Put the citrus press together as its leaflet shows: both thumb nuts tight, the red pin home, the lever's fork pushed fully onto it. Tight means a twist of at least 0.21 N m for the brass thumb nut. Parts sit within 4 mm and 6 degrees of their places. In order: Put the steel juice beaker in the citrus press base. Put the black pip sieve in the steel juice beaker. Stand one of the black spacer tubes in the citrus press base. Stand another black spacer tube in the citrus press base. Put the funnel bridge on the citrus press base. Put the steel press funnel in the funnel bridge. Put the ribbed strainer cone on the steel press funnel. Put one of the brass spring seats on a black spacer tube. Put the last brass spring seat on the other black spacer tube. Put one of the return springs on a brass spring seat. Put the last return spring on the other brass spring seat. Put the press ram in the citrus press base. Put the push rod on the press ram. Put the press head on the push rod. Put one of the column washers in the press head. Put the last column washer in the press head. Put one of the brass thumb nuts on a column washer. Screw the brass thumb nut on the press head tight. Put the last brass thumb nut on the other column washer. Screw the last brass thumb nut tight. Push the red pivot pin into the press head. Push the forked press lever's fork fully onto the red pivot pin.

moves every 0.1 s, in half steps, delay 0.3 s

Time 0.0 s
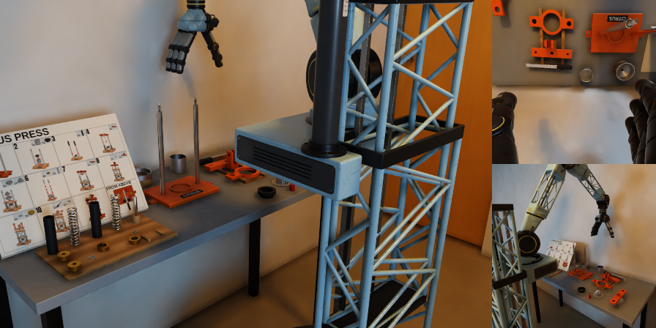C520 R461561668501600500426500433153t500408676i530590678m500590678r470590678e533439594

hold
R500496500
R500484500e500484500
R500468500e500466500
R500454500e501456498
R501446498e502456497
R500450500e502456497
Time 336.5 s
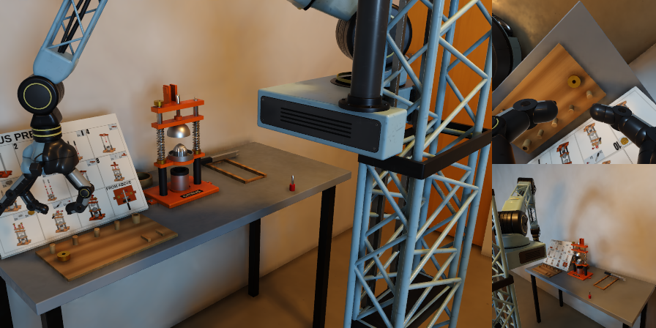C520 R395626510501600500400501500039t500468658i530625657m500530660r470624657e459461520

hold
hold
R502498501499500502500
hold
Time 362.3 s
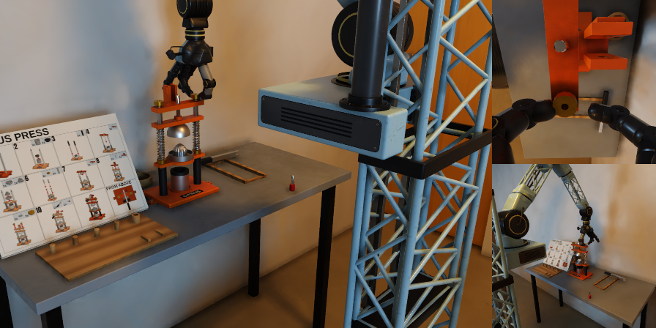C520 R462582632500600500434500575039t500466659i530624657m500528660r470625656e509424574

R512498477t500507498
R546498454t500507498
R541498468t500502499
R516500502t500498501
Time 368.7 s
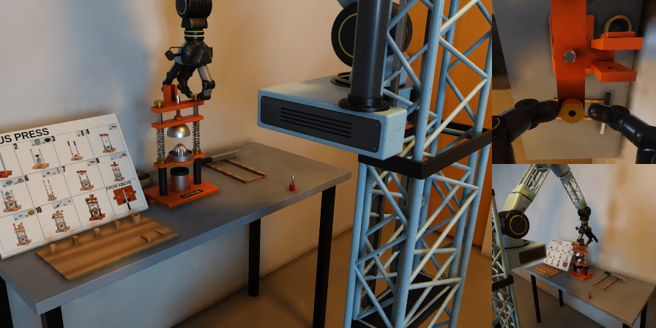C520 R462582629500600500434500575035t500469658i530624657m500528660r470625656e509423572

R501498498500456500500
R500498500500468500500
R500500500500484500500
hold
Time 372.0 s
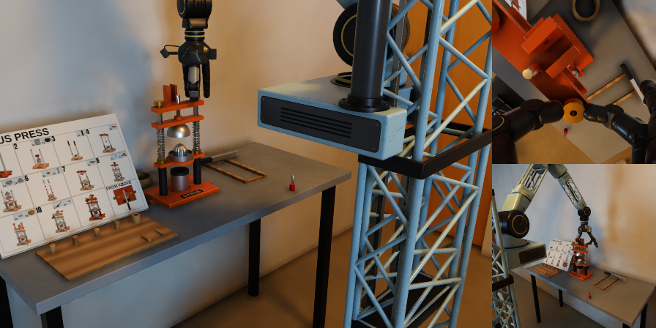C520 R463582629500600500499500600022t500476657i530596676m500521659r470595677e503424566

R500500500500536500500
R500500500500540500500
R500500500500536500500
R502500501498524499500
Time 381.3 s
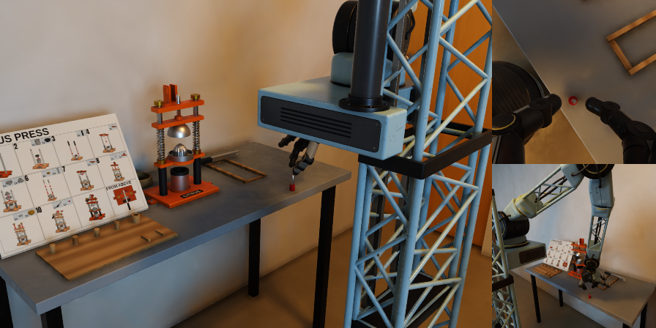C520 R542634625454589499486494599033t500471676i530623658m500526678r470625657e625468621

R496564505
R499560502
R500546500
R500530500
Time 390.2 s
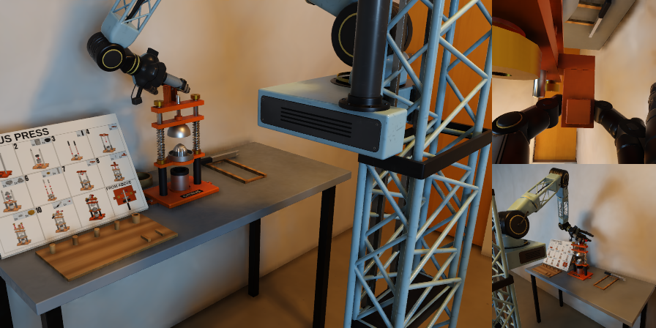C520 R450574630560546566426500567013t500480676i530608671m500516678r470595676e483453584

R491500491
R491500491
hold
Rt500507497m500490496
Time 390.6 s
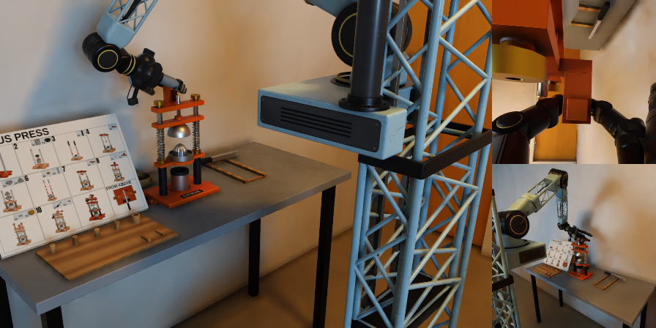C520 R448574628560545566426500567013t500480676i530608671m500516678r470595676e481453582

Rt500509496m500488495
Rt500510496m500486495
Rt500508497m500489496
Rt500502499m500496499
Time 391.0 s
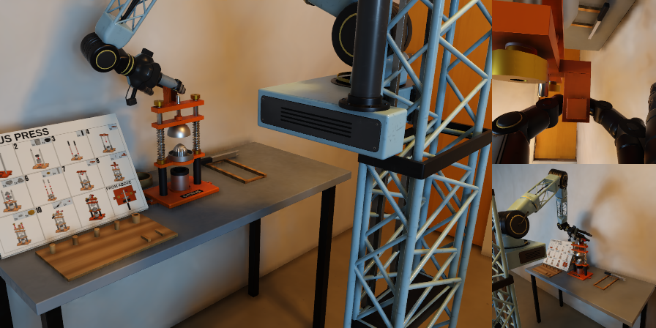C520 R447574627560545566426500567014t500480676i530608671m500516678r470595676e481454582

Rt500499500m500501500
Rt500499500
Rt500499500m500501500
Rt500499500m500501500
Rt500497500m500503500
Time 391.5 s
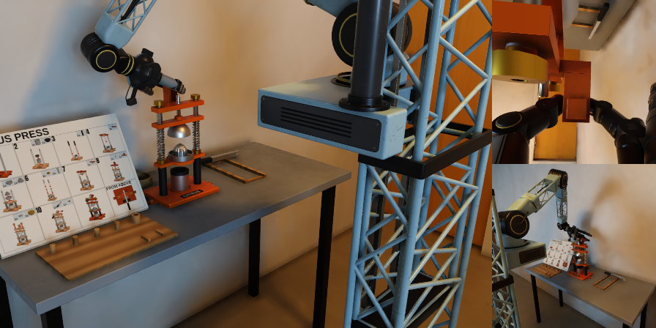C520 R447574627560545566426500567015t500479676i530608671m500517678r470595676e481454582

Rt500496499i500506496m500506499r500510495
Rt500496499i500507495m500506499r500519490
Rr500520489
Rt500500501i500511491m500501500r500515490
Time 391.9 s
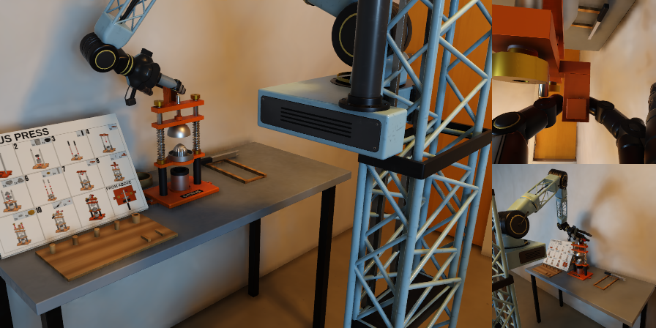C520 R446574627560545566426500567021t500476676i530608670m500520679r470595676e481454582

Rt500501500r500507494
Ri500509493r500505496
Rt500501500i500509492r500506495
Ri500505496r500506495
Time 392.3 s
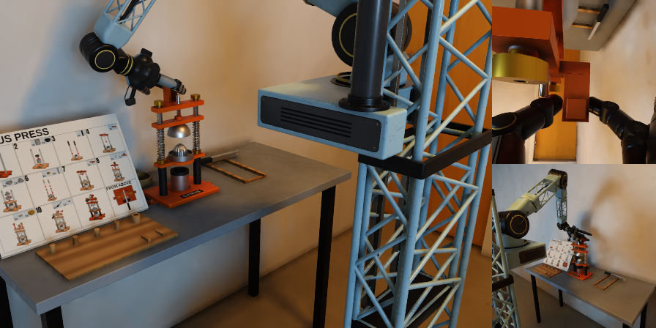C520 R446574627560545566426500567028t500473676i530616665m500525678r470615665e481454582

R502498501499500502500i500503497r500505496
R508496506491502509500r500505496e529482518
R516494512483506517500i500501499r500505496
R523492519476508522500i500504496r500504496
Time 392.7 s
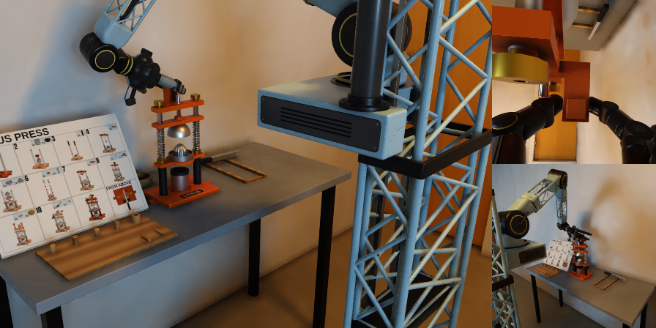C520 R446574627560546566426500567027t500474676i530624657m500524678r470619662e481454582

R520492520471506526500i500504496
R519490518467502533500r500502498e583430511
R520488520459502539500e590416488
R518488523454502546500i500504496e595416485
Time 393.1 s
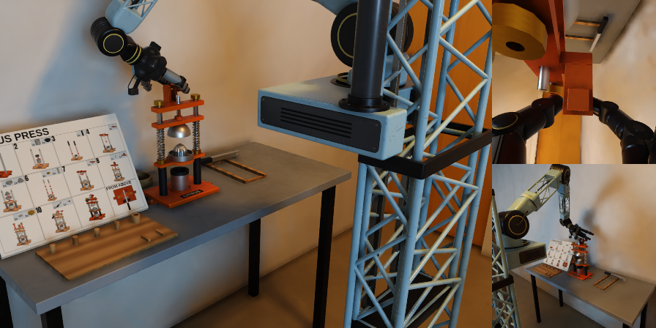C520 R450573629555561557428500570027t500474676i530622659m500524678r470623658e490448586

R513490527452500549500e597432496
R504496532452500549500e588454512
R494500533454502546500e576478528
R489502532462502539500e569498545
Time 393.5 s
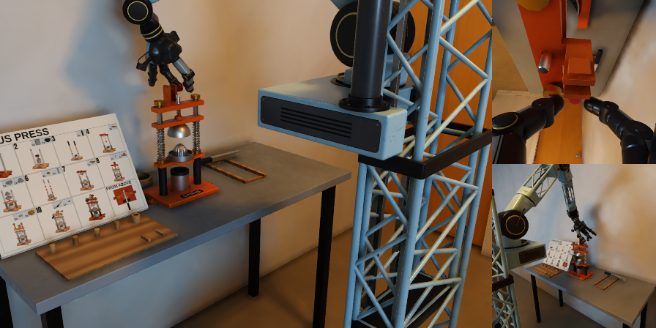C520 R453572633534588534429501570027t500474676i530622660m500524678r470625657e507433586

R492502524469500532500e563510553
R497502515482500521500e545508540
hold
hold
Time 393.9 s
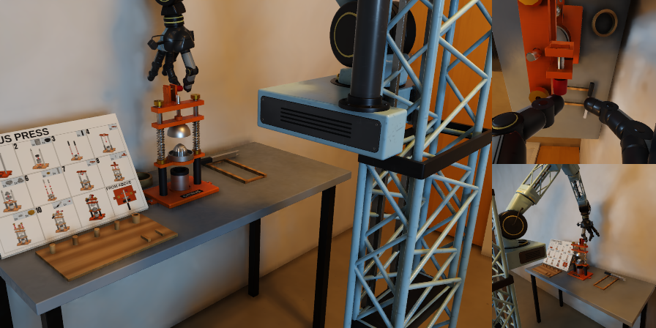C520 R451572638506600506429501570027t500474676i530622660m500524678r470625657e523427591

hold
hold
hold
R496508495
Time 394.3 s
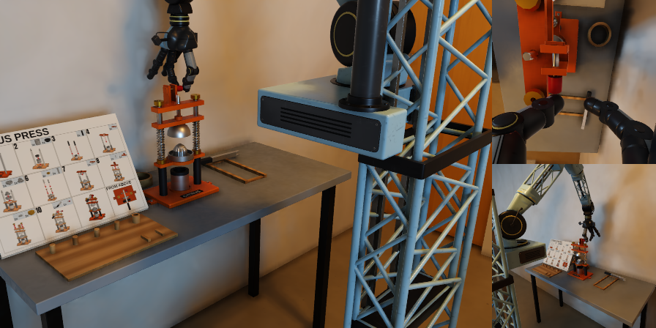C520 R451572639500600500429499570027t500474676i530622660m500524678r470625657e528428596

R491514491
R491512491
R495502494
R498496496
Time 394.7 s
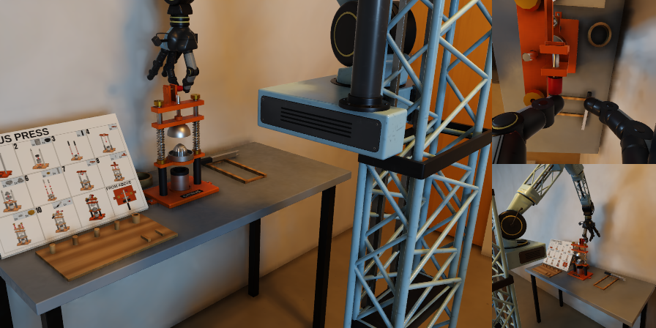C520 R451574639500600500429499570027t500474676i530622660m500524678r470625657e528428596

R498494499
R498496499
R498496499
hold
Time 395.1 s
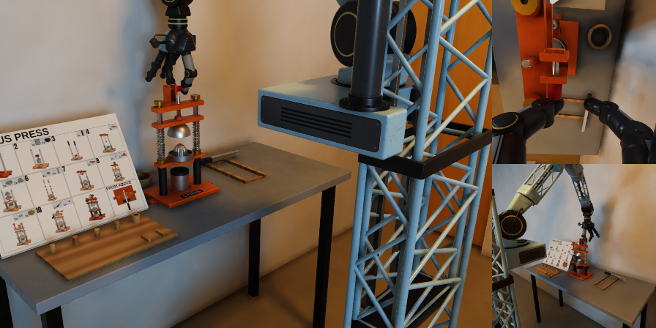C520 R449574638500600500429499570027t500474676i530622660m500524678r470625657e527429596

R498500499
hold
hold
hold
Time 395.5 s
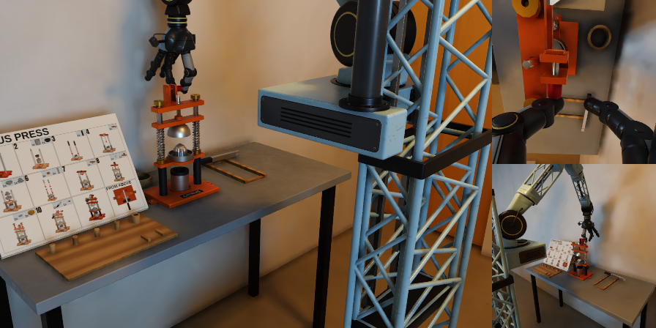C520 R449573637500600500429499570027t500474676i530622660m500524678r470625657e527428596

R497500498
hold
R498500496
hold
hold
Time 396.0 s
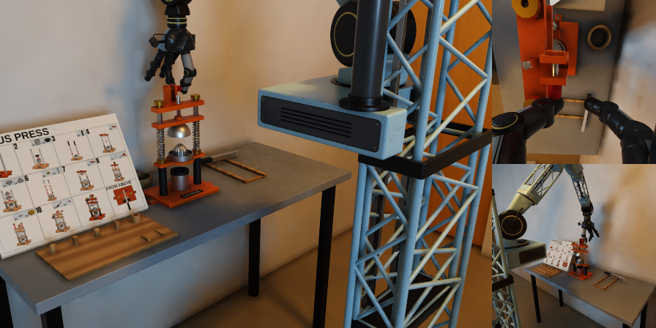C520 R449574637500600500429499570027t500474676i530622660m500524678r470625657e527428596

R504488505
R510476510
R512466511
R510464507
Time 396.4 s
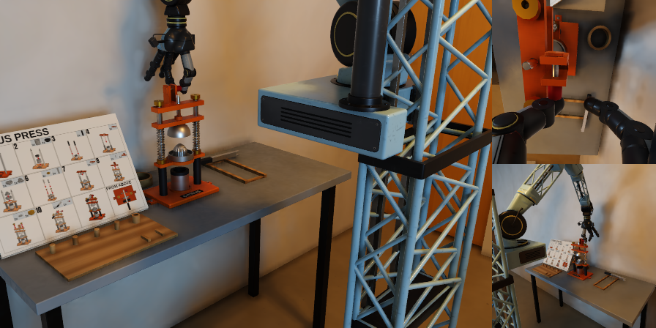C520 R449574637500600500429499570026t500475676i530622660m500524678r470625657e527428595

R503476502
R500492500
hold
hold
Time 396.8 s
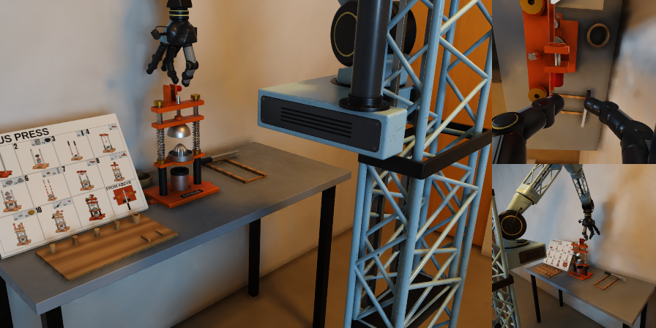C520 R451567639499600500429499570026t500475676i530622660m500524678r470625657e530426593

Rt500499500i500503497
Rt500490504i500499501m500509503r500495504
Rt500468507i500489508m500527506r500484512
Rt500447504i500478514m500551504r500474518
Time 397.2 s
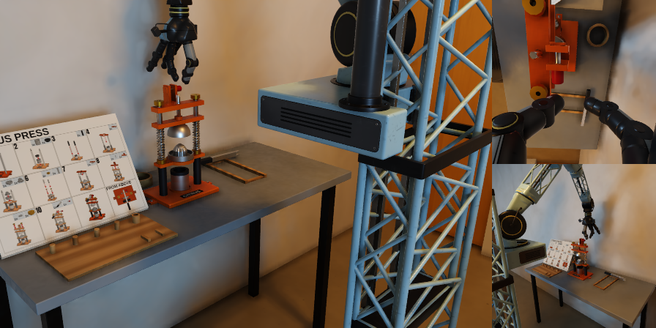C520 R451566639500600500429499570026t500475676i530622660m500524678r470625657e530425593

Rt500443497i500478513m500551499r500472517
Rt500461494i500479510m500537495r500479511
Rt500479494m500522494
Rt500488496i500493503
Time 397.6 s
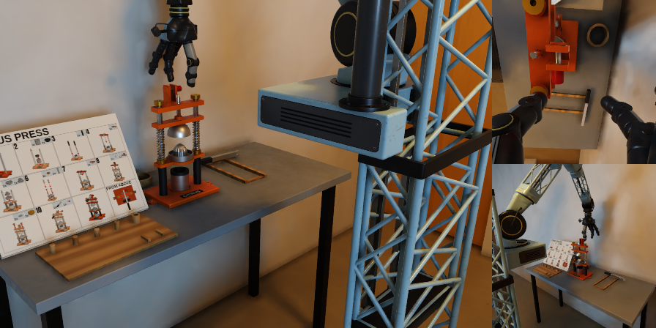C520 R451566639500600500429499570097t500440683i530607670m500560684r470607670e530425593

hold
R502502501t500498499i500497501m500499500r500498501
R508516513t500505499i500493500m500494500r500494500
R516532526t500509500i500490500m500491500r500491500
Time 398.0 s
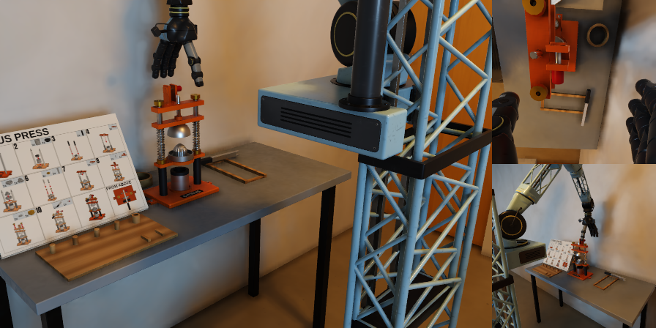C520 R451566639500600500429499570153t500409677i530591678m500589678r470591678e530425593

R520544537500502500500t500510500i500490500m500490500r500490500
R522548541502502501500t500510500i500490500m500490500r500490500
R524554542t500509500i500490500m500490500r500490500
R526556543503502502500t500507500i500489500m500489500r500489500
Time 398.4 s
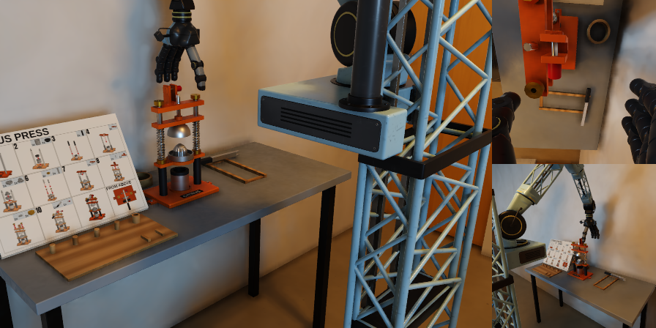C520 R453571643500600500429500570145t500414676i530582678m500582678r470583678e530427596

R526558546t500506499i500489500m500489500r500489500e506534539
R524556545502500504500t500506499i500489500m500489500r500489500
R526556546502500504500t500507499i500489500m500489500r500489500
R526556546503502502500t500508500i500488500m500489500r500489500
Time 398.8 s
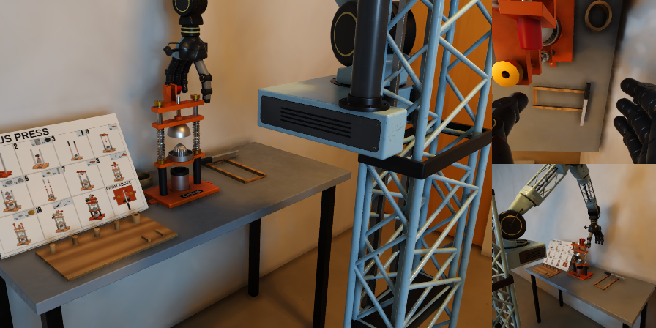C520 R458583652499600501430498571122t500424677i530569678m500569678r470570678e529433603

R526556543t500509500i500488500m500489500r500489500
R527558544t500510500i500488500m500489500r500489500
R526558546503502502500t500510500i500489500m500488500r500489500
R524558545t500510500i500489500m500488500r500488500
